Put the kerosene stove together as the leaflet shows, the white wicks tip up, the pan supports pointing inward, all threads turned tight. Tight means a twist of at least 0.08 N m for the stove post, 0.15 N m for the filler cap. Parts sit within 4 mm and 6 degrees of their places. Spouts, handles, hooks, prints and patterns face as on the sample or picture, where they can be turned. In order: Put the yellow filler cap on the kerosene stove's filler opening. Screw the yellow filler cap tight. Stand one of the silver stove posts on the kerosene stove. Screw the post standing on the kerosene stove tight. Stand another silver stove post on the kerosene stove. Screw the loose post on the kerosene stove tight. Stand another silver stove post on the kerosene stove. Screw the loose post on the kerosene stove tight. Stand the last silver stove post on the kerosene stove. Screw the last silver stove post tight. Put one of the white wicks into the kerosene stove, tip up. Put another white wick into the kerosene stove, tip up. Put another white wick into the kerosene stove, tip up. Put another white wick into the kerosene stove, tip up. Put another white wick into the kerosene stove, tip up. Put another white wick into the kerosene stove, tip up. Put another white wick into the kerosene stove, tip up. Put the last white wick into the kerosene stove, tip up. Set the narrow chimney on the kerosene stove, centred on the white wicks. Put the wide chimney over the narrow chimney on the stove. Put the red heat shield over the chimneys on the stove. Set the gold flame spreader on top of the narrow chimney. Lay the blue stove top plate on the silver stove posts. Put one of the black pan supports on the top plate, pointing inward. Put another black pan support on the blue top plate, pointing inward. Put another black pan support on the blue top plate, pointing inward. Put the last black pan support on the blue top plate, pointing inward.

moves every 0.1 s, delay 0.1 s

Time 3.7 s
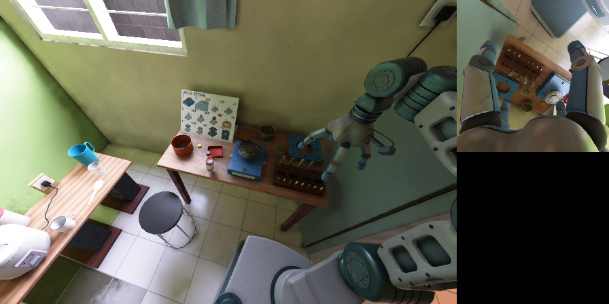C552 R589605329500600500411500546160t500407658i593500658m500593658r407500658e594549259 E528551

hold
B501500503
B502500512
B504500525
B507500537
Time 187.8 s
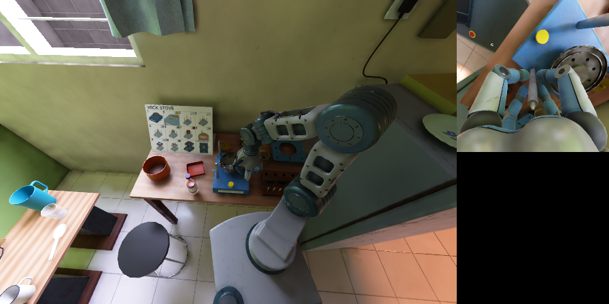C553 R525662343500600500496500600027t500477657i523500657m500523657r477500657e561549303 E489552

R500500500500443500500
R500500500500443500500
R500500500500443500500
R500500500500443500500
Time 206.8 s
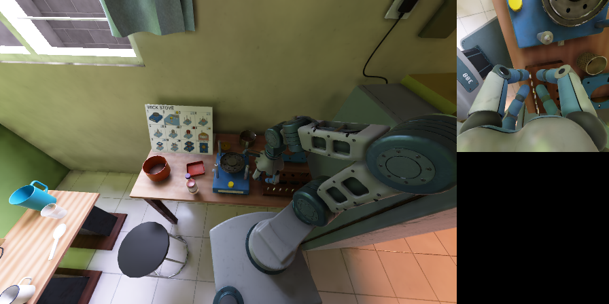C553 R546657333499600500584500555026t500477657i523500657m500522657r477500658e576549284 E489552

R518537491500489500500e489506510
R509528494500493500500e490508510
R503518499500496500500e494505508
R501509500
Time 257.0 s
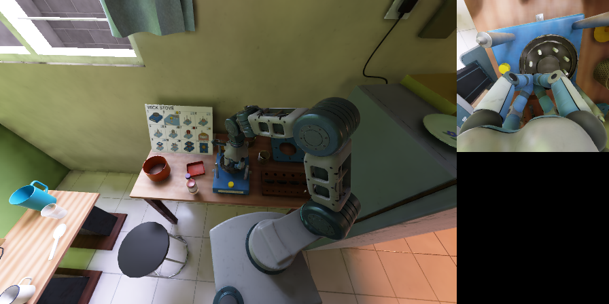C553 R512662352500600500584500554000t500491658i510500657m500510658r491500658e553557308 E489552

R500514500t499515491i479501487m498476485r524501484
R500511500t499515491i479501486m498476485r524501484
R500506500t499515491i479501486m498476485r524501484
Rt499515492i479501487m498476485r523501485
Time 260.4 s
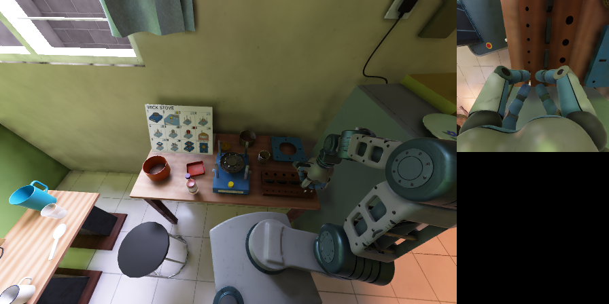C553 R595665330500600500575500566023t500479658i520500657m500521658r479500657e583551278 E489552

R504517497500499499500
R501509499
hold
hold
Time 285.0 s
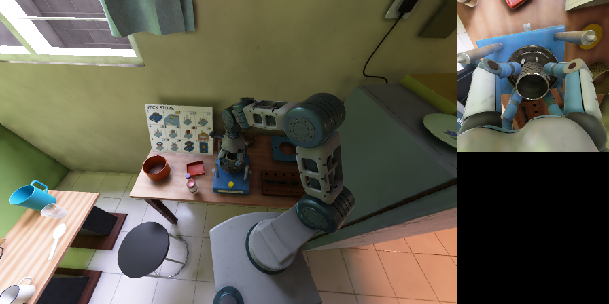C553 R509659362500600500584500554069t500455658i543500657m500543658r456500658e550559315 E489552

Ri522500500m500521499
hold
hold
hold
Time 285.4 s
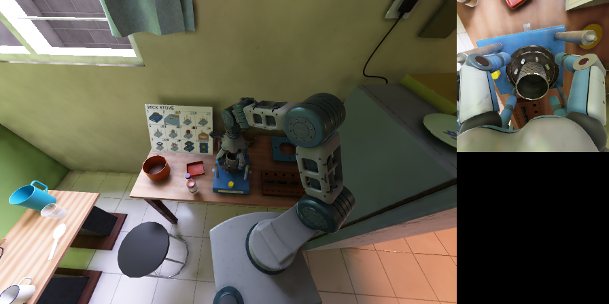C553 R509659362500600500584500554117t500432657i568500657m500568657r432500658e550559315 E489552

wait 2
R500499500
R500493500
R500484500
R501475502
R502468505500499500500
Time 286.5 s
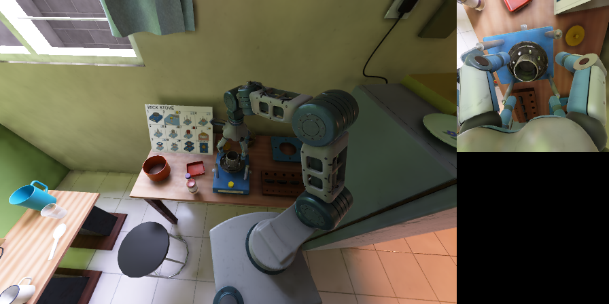C553 R511643367499600500583500556117t500432657i568500657m500568657r432500658e554556313 E489552

R521497547500498499500
R522503549500497500500
R522507549500497500500
R522512548501498500500
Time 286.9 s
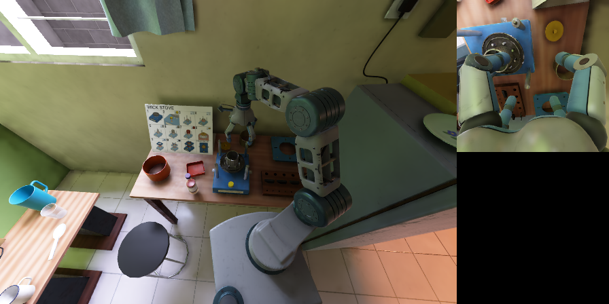C553 R519640386500600499581501559117t500432657i568500657m500568657r432500658e554561325 E489552

R521518545501498500500
R519524542501497500500
R516532538
R513539531501498499500e498529527
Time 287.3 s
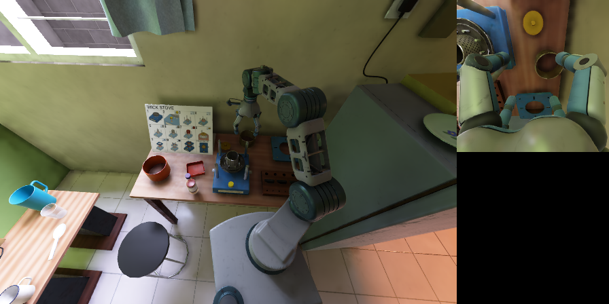C553 R528647406500600499578501562117t500432657i568500657m500568657r432500658e553569340 E489552

R510543523501498499500
R507544514501498500500
R503538508501498500500
R501528503
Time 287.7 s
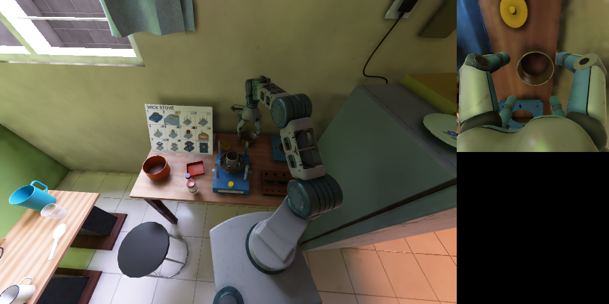C553 R533664416500600499577501564117t500432657i568500657m500568657r432500658e552580350 E489552

R500517501
hold
R500502499501500500500
hold
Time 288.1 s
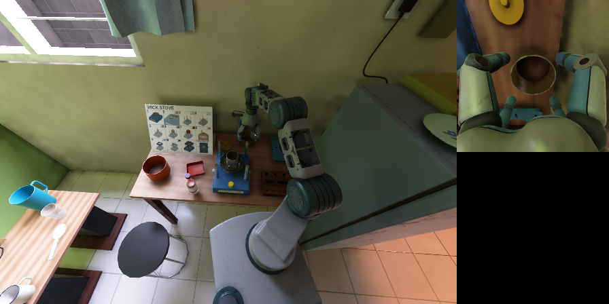C553 R533673417500600499576500565117t500432657i568500657m500568657r432500658e552583352 E489552

hold
R499506500t500505500i495500500m500494500r504500500
R499513500
R499518500t500505500i495500500r504500500
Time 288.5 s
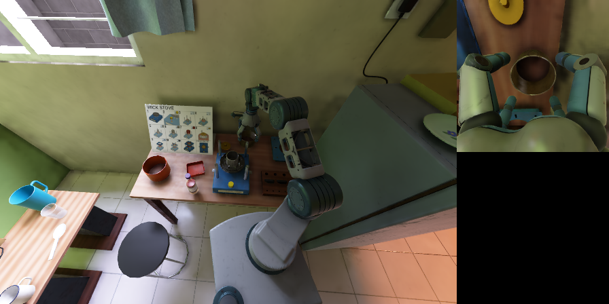C553 R533674417500600500576500565116t500432657i568500657m500567657r432500658e552583352 E489552

R500517500t500505500i495500500m500494500r504500500
R500513500t500505500i495500500m500494500r504500500
R500509500t500505500i495500500r505500500
Rt500505500i495500500m500495500r505500500
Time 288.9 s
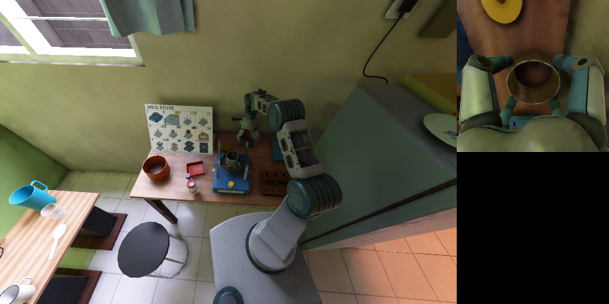C553 R533680417500600500576500565102t500439657i562500657m500560657r437500658e551586353 E489552

R500501500t500505500i495500500m500495500r505500500
Rt500499500i495500500m500499500r505500500
Rt500499500i501500500r505500500
Rt500504500i495500500m500494500
Rt500511499i486500499m500485499r514500499
Rt500516497i476500496m500477496r522500496
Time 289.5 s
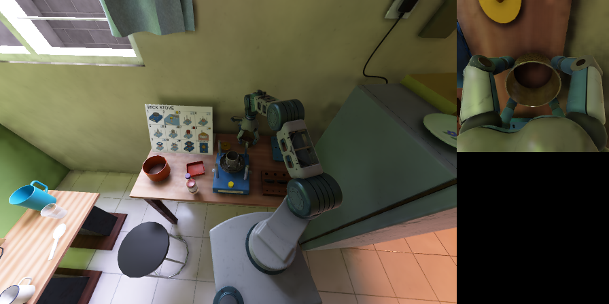C553 R533681417500600500576500565096t500443658i558500658m500557657r443500658e551587354 E489552

R500498500t500516498i475500496m500475496r524500496
R500496500t500515498
R500493500
R500488500
R500481499500501500500
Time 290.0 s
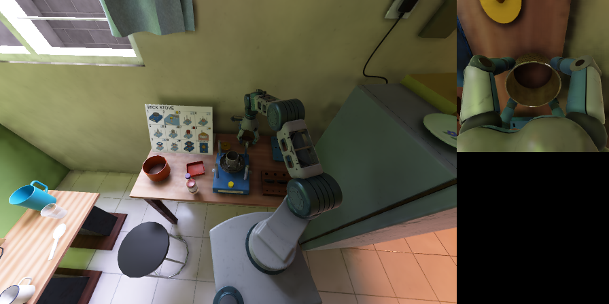C553 R533680417500600500576500565094t500444657i557500658m500557657r444500658e551586353 E489552

R499468498500503500500e503489491
R498457497500505500500
R497449494500506500500
R495446490500506500500
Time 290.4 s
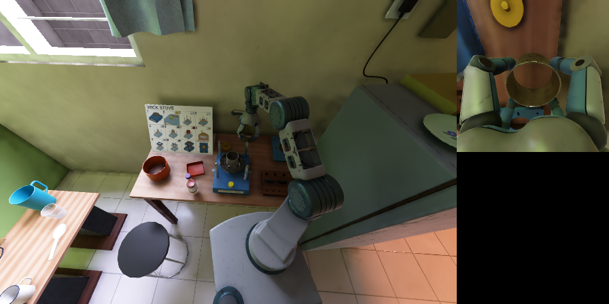C553 R533668416500600500578500562094t500444657i557500658m500557657r444500658e552581350 E489552

R493446484500506500500
R491449478499506500500
R487454471499506500500
R483461465499506500500
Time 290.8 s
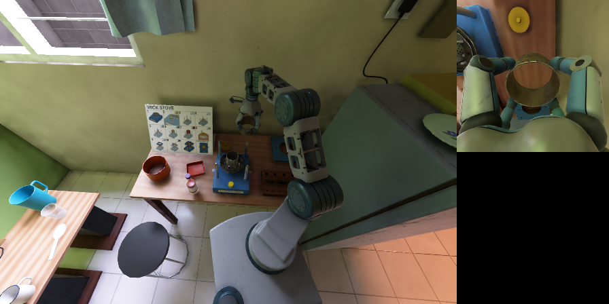C553 R530646410500600501584500555094t500444657i557500658m500557657r444500658e552570342 E489552

R480471457499506500500
R478481453499506500500e503483465
R477489450499506500500e504485464
R477495448499506500500e504486465
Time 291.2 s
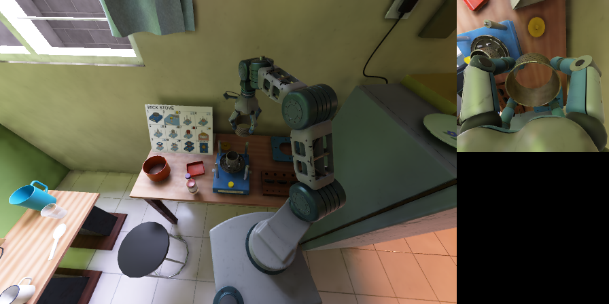C553 R522633393500600501588500547094t500444657i557500658m500557657r444500658e553560328 E489552

R476501448499506500500e504487467
R477506449499506500500e503491471
R480513457499505500500
R485519467499504500500
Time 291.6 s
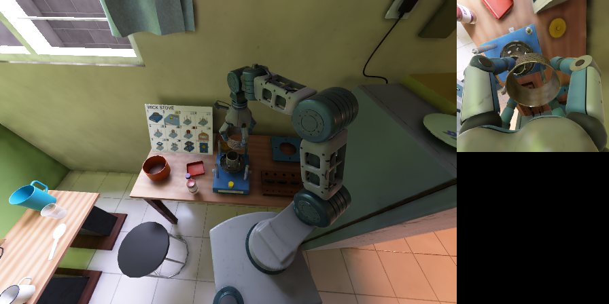C553 R513632371500600501592499539094t500444657i557500658m500557657r444500658e555555314 E489552

R491520481500503501500
R496517491500502501500
R499510498
R499505500
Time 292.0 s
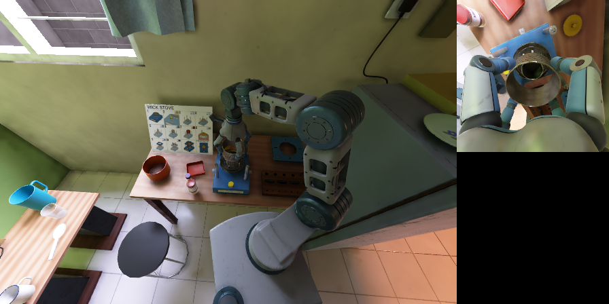C553 R508640362500600501594500534094t500444657i557500658m500557657r444500658e554554310 E489552

hold
hold
hold
R501503500i476501496m499476496r523501496
R501509500i476501496m499476496r523501496
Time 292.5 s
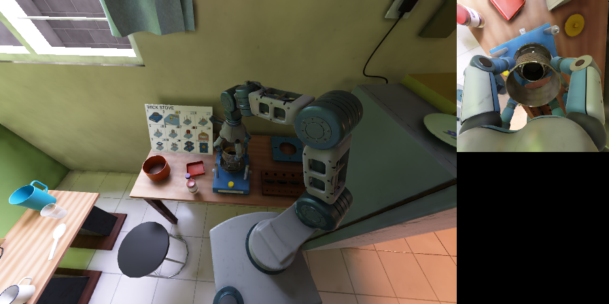C553 R508641362500600500594500534094t500444657i557500658m500557657r444500658e554555310 E489552

R501518500i476501496m499476496r523501496
R500524500i476501496m499476496r523501496
R500524500i476501496m499476496r523501496
R500520500i476501496m499476496r523501496
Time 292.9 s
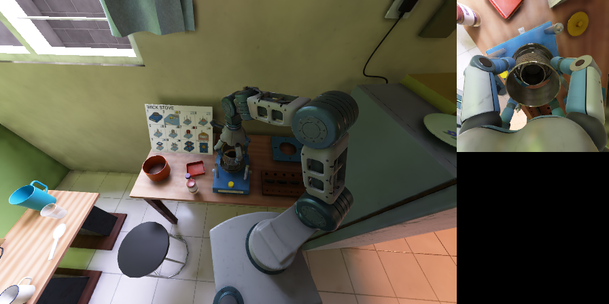C553 R508648362500600500594500534094t500444657i557500658m500557657r444500658e553556312 E489552

R501517500i476501496m499476496r523501496
R500515500i476501496m499476496r523501496
R500513500i476502496m499476496r523502496
R500509499i476502496m499476496r523502496
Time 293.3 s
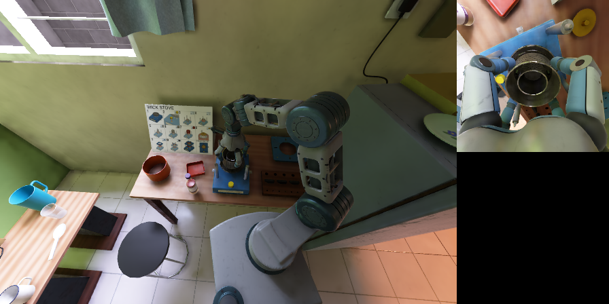C553 R508656362500600500594500534094t500444657i557500658m500557657r444500658e551558314 E489552

R500505500i476502496m499476496r523502496
Ri476502496m499476496r523502496
Ri476502496m499476496r523502496
Ri476502496m499476496r523502496
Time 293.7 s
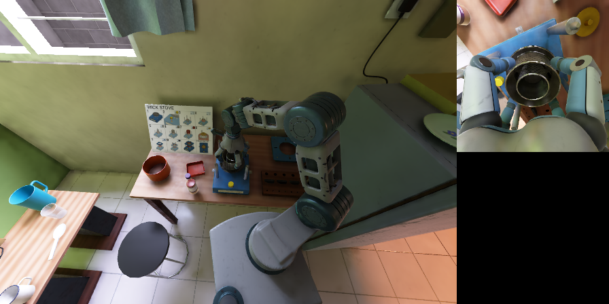C553 R508659362500600500594500534094t500444657i557500658m500557657r444500658e550558315 E489552

Ri476502496m499476496r523502496
Rt500507500i488501499m499488499r512501499
Rt500499500i499500500m500499500r499500500
R500500500500500500500t500498500i502500500m500502500r498500500
Rt500496500i504500500m500504500r496500500
Rt500490500i510500500m500510500r490500500
Rt500478499i523500499m500523499r477500499
Rt500482500i519500500m500519500r481500500
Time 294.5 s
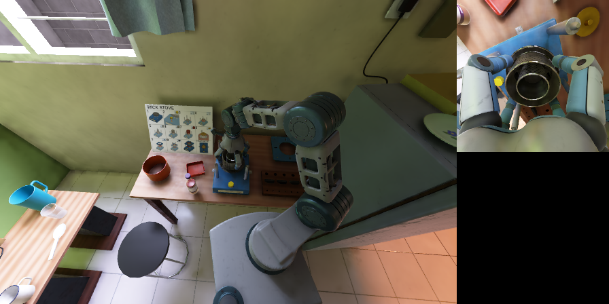C553 R508659362500600500594500534109t500436657i564500658m500563658r437500658e550558315 E489552

Ri512500500
Rm500504500r496500500
hold
R500499500
R500498500
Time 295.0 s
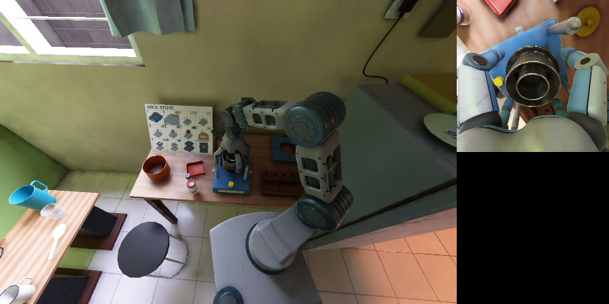C553 R508659362500600500594500534140t500420657i579500658m500579657r421500658e550558315 E489552

R500493500
R500484500
R498473500
R493465500
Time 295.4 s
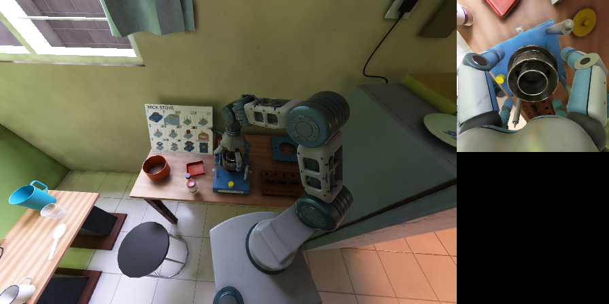C553 R508654362500600500594500534140t500420657i579500658m500579657r421500658e551557314 E489552

R482465500
R469472500
R457482499
R448492499e468512515
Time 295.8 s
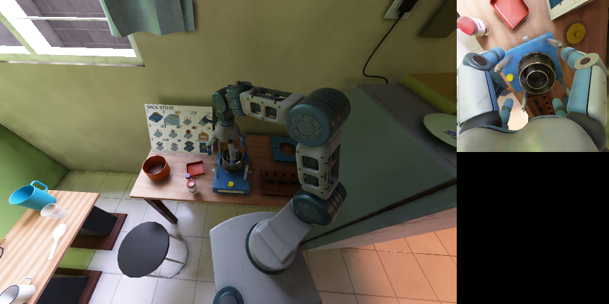C553 R499641362500600500594500534140t500420657i579500658m500579657r421500658e550555313 E489552

R444499500500499500500
R443504499
R443508500
R444510500
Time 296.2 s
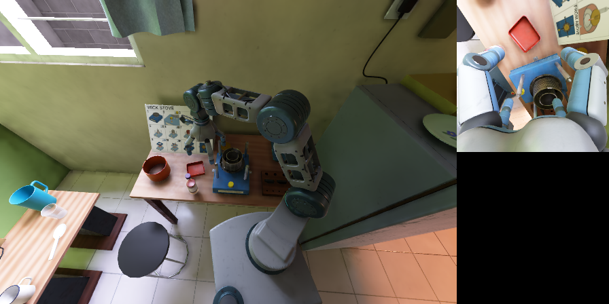C553 R475641361500600500594500535140t500420657i579500658m500579657r421500658e535560319 E489552

R445512499500499500500
R445514499
R444515500
R445515500
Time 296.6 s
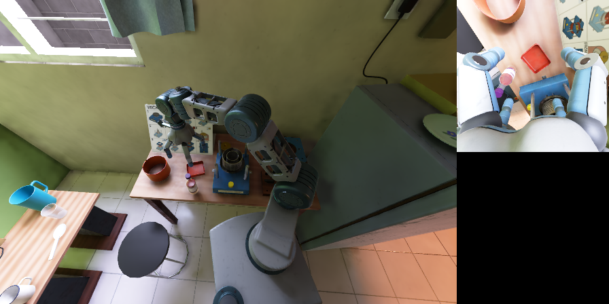C553 R452646361501600500593499536140t500420657i579500658m500579657r421500658e516567326 E489552

R446516500e454524509
R446517499501499501500e455526506
R447519499e454528505
R447521500
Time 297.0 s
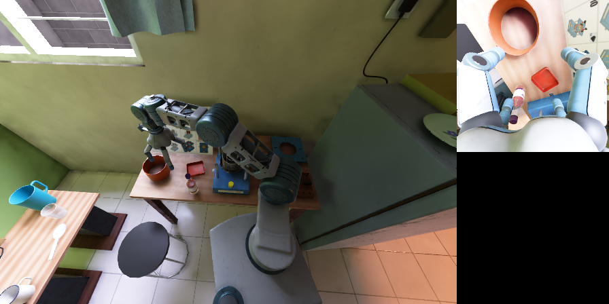C553 R429653360501600500593499536140t500420657i579500658m500579657r421500658e496577330 E489552

R451524501
R457527500
R468526500500499501500
R482523501
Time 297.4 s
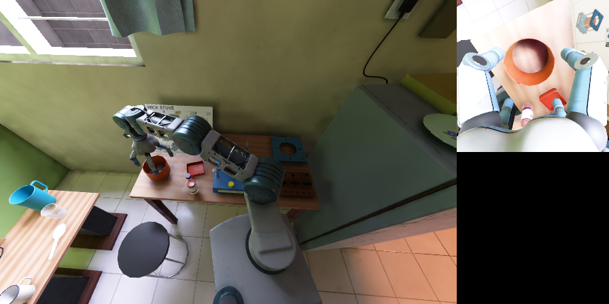C553 R409663359501600500593499537140t500420657i579500658m500579657r421500658e476589331 E489552

R493516502
R499507501501500501500
R500501500
hold
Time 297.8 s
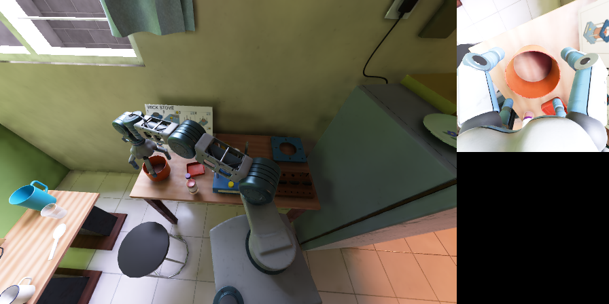C553 R406669360501600500593500537140t500420657i579500658m500579657r421500658e471594332 E489552

hold
R500507500t500505500i496500500m500495500r504500500
R500513500
R499517500t500505500m500495500
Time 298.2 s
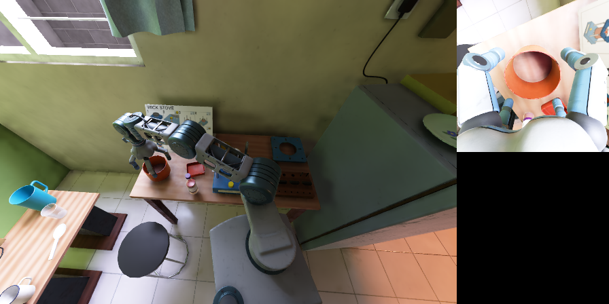C553 R406671360500600500593500537136t500423657i578500658m500578657r422500658e471594332 E489552

R499517500t500505500i496500500m500495500r504500500
R500514500t500505500i496500500m500495500r504500500
R500509500t500505500i496500500m500495500r504500500
Rt500505500i496500500m500495500r504500500
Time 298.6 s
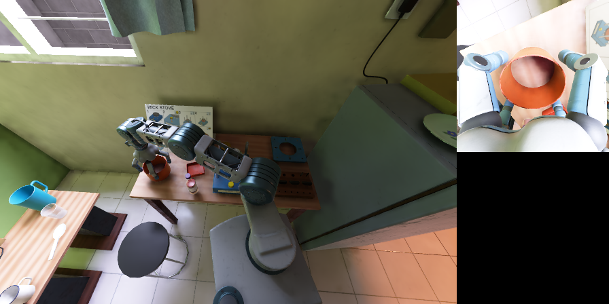C553 R406677360500600500593500537124t500429657i574500658m500572657r426500658e471597332 E489552

Rt500506500i496500500m500495500r504500500
Rt500505500i496500500m500495500r504500500
Rt500501500i496500500m500499500r504500500
R501500500i496500500r504500500
Ri496500500r499500500
R500499500t500504500m500494500r504500500
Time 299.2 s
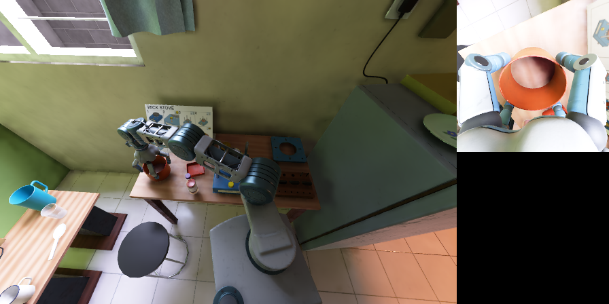C553 R406678360500600500593500537119t500432657i569500658m500570657r431500658e471597332 E489552

R500498500t500511500i487500500m500485500r514500500
R500496500t500516499i478500499m500476499r524500499e502502500
R500493500t500517499i476500499m500474499r525500499
R501488500m500474499
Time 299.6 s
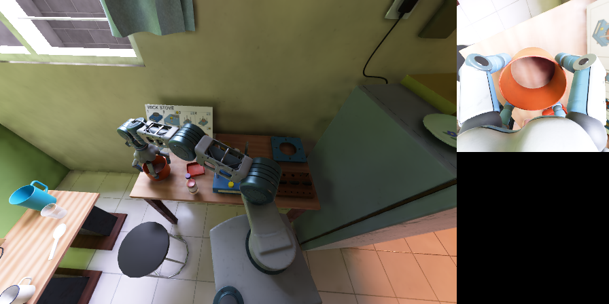C553 R406677360500600500593500537115t500434657i567500658m500568657r432500658e471598332 E489552

R502482500
R509472500
R516464500
R526460500
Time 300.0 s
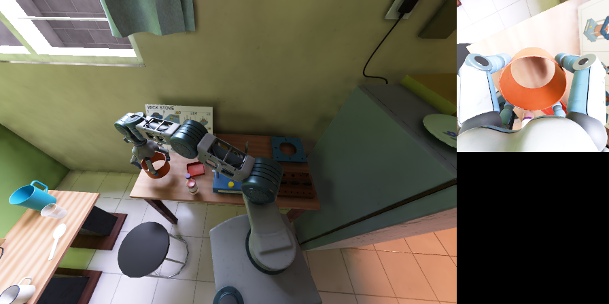C553 R408668360500600500593500537115t500434657i567500658m500568657r432500658e473594331 E489552

R535460500
R542463501e540474498
R546467501
R548471500
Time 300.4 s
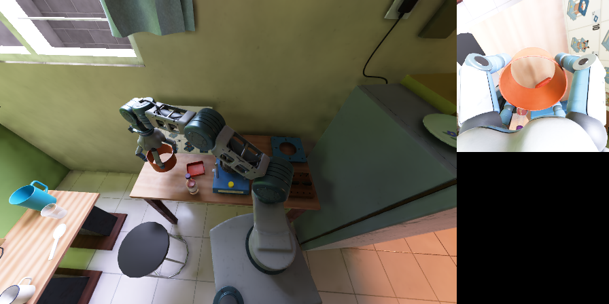C553 R423652360500600501593500537115t500434657i567500658m500568657r432500658e487582331 E489552

R549473500
R550475500
R551476501
R551478501
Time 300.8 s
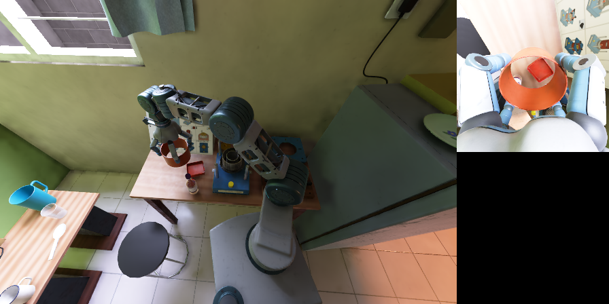C553 R444641360500600501593500537115t500434657i567500658m500568657r432500658e506571328 E489552

R552479501
R552480500e543484488
R552481500e541487486
R553483501
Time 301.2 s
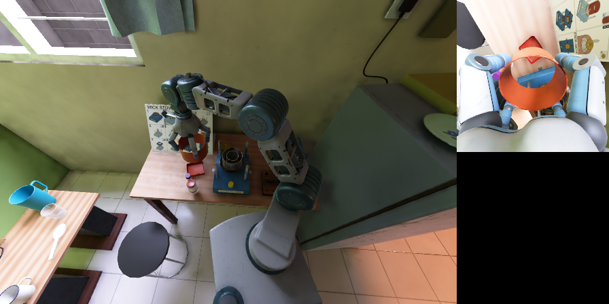C553 R466632361500600500593500537115t500434657i566500658m500568657r432500658e525562323 E489552

R554485501
R554488501
R553491500
R551498501
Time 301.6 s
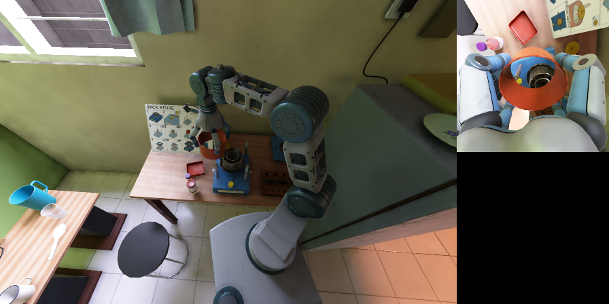C553 R488626361500600500593500537115t500434657i566500658m500568657r432500658e542556316 E489552

R548506501
R536516500
R523522500
R512521500
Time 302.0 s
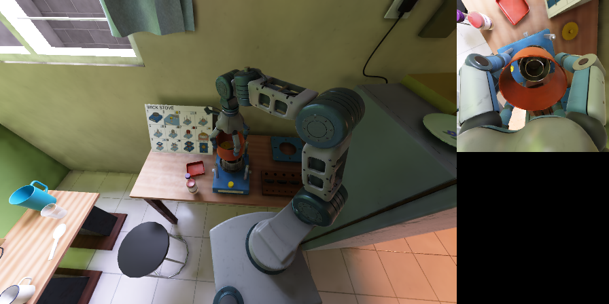C553 R506631362500600500593500537115t500434657i566500658m500568657r432500658e554553310 E489552

R505516500
R501510500
R500505500
hold
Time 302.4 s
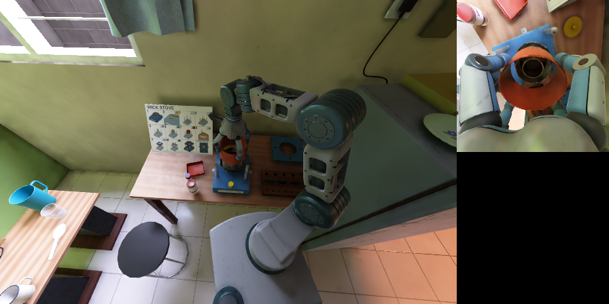C553 R508637362500600500593500537115t500434657i566500658m500568657r432500658e555553310 E489552

hold
hold
R499503501
R499508501
R500517500
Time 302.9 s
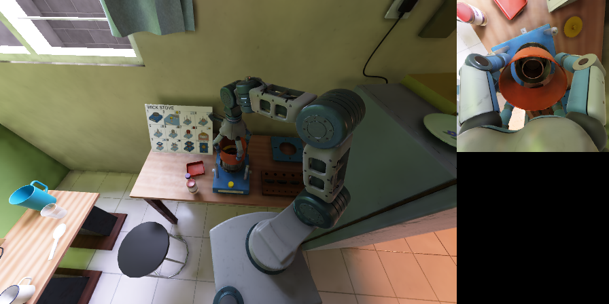C553 R508638362500600500593500537115t500434657i566500658m500568657r432500658e555554310 E489552

R500524500
R500525500
R499521500e496506503
R500517499e497508501
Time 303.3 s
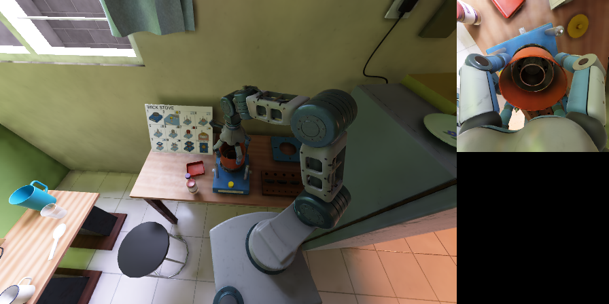C553 R508648362500600500593500537115t500434657i566500658m500568657r432500658e553555312 E489552

R501514499e498505501
R500512500
R500510500
R500505500
